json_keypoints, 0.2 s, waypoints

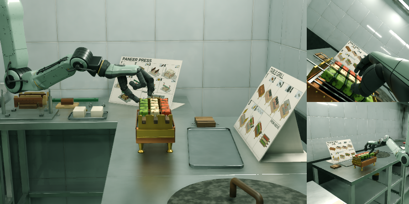R 605 -185 189, 49 -1 -87, 87 -3 49, 36, tips 19 28 149, 31 83 150, 8 84 150, -13 49 79. Base. Camera 565 -1757 529, 5 97 -23, 100 -5 -1
{"arm": {"points": [546.0, -183.7, 293.4, 581.0, -184.7, 175.3, 629.5, -186.2, 202.9], "thumb": [19.3, 28.4, 148.6], "index": [30.7, 83.2, 150.3], "middle": [8.3, 83.6, 149.9], "ring": [-13.4, 48.7, 79.1]}, "base": [0.0, 0.0, 0.000]}

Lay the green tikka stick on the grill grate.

{"arm": {"points": [544.6, -183.7, 300.3, 576.6, -184.6, 180.5, 631.1, -186.3, 211.5], "thumb": [19.3, 24.4, 148.6], "index": [30.7, 88.2, 150.3], "middle": [8.3, 88.6, 149.9], "ring": [-13.4, 48.6, 80.0]}}
